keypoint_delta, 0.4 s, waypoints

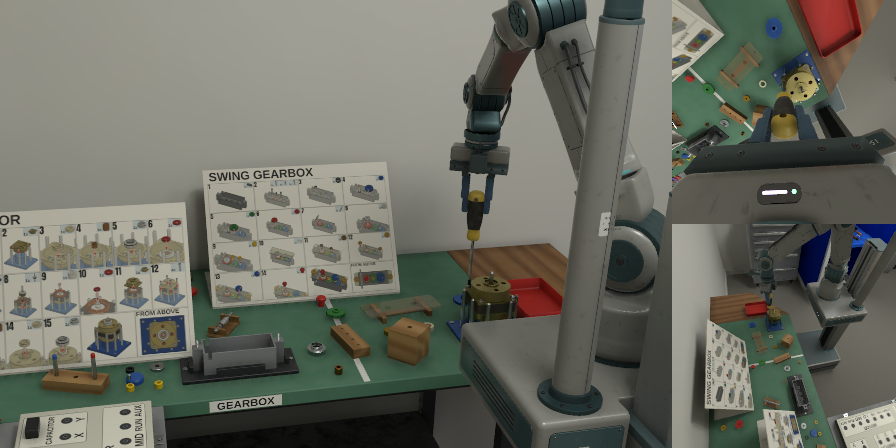R 289 578 1605, -1 100 -6, 97 0 -24, 31. Base. Camera 846, 1 36 93, 100 -2 0

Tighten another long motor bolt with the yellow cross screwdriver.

R506503495525501534456500480 B500500500
